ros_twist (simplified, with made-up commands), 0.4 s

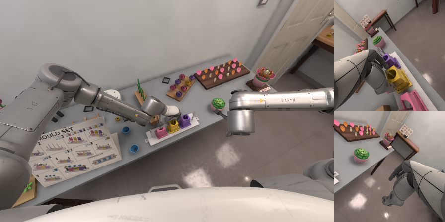R 384 -352 200, 0 0 -100, 50 -87 0, 36, tips 13 15 134, 16 86 136, 7 47 80, -11 43 71. L 525 -89 83, 1 0 -100, -31 95 -1, 28, tips 13 -19 134, 16 -77 136, 7 -48 68, -11 -47 60. Base. Head -6 55. Camera 128 -10 783, 56 -6 -82, -11 -99 0

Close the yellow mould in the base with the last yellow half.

right_twist: {linear: {x: 0.000, y: 0.000, z: 0.000}, angular: {x: 0.00, y: 0.00, z: 0.00}}
right_gripper: {position: 0.036}
right_thumb: {thumb_x: 0.000, thumb_y: 0.000, thumb_z: 0.000}
right_index: {index_x: 0.000, index_y: 0.000, index_z: 0.000}
right_middle: {middle_x: 0.000, middle_y: 0.000, middle_z: 0.000}
right_ring: {ring_x: 0.000, ring_y: 0.000, ring_z: 0.000}
left_twist: {linear: {x: 0.000, y: 0.000, z: 0.000}, angular: {x: 0.00, y: 0.00, z: 0.00}}
left_gripper: {position: 0.031}
left_thumb: {thumb_x: -0.001, thumb_y: 0.038, thumb_z: 0.006}
left_index: {index_x: -0.004, index_y: -0.037, index_z: 0.008}
left_middle: {middle_x: 0.000, middle_y: 0.000, middle_z: 0.000}
left_ring: {ring_x: 0.000, ring_y: 0.000, ring_z: 0.000}
cmd_vel: {linear: {x: 0.000, y: 0.000}, angular: {z: 0.000}}
head: {pan: 0.00, tilt: 0.00}
